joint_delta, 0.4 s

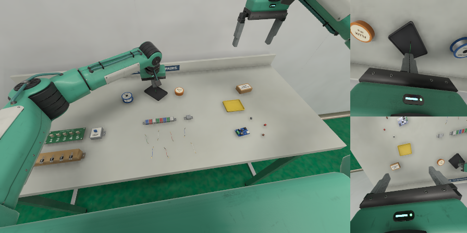R joints 96 52 -69 91 -85 115 -139, 600 -349 311, 0 0 -100, 0 100 0, 110. L joints 80 11 -85 70 65 -80 60, 739 4 49, 30 0 -96, 0 100 0, 0. Torso joints 627. Camera 131 -13 551, 61 -9 -79, -15 -99 0

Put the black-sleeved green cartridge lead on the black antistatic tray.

L483490496472488520488499
